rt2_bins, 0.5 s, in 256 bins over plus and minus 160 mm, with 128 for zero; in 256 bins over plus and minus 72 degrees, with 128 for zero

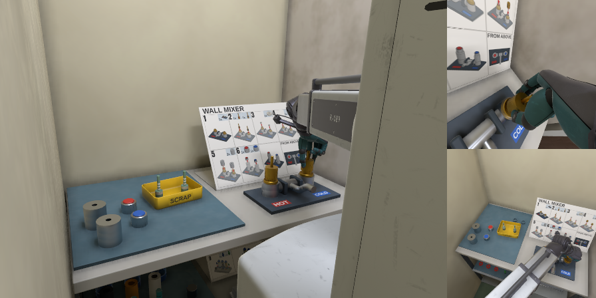R 651 -315 102, 1 1 -100, 42 -91 -1, 33, tips 14 24 122, 25 70 123, 7 73 123, -8 29 71, -16 30 61. Base. Camera -147 353 433, 88 -39 -28, -40 -92 2

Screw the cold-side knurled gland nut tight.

0 128 127 127 128 127 33 207 128 128 128 128 128 128 128 128 128 128 128 125 127 129 126 128 128 128
